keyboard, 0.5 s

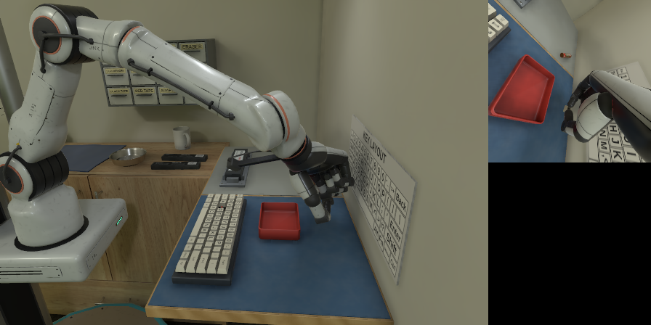R 174 374 598, 38 91 -17, 42 0 91, 0, tips 24 50 155, 26 80 157, 9 63 90, -14 60 80, -31 59 72. Base. Camera 412, -1 37 93, 100 4 0

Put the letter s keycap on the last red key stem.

> a23 r15 w9 e25
